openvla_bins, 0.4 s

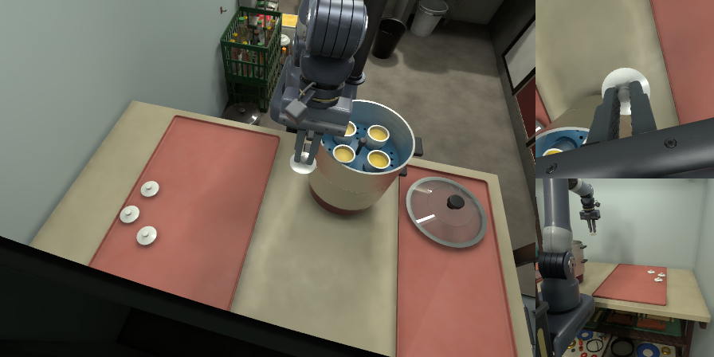R 70 -43 530, -9 71 70, -97 -23 11, 14. Base. Camera 738, 1 -52 -86

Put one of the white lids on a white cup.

189 95 156 128 128 128 0 128 128 128
